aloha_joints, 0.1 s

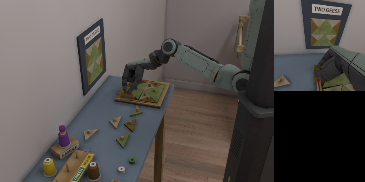R joints -37 -6 108 27 -62 7, 371 385 924, -29 42 -86, 81 59 2, 0, tips 19 43 148, 21 71 150, 8 53 84, -13 49 75. Torso joints 772. Base. Camera -757 566 1603, 84 -16 -52, -19 -98 -1
[-0.645, -0.105, 1.880, 0.471, -1.084, 0.116, 0.00, 0.019, 0.043, 0.148, 0.021, 0.071, 0.150, 0.008, 0.053, 0.084, -0.013, 0.049, 0.075, 0.772, 0.000, 0.000, 0.000]

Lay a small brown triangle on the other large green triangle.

[-0.562, -0.057, 1.795, 0.575, -1.113, -0.054, 0.00, 0.019, 0.045, 0.148, 0.021, 0.069, 0.150, 0.008, 0.053, 0.084, -0.013, 0.049, 0.075, 0.772, 0.000, 0.000, 0.000]
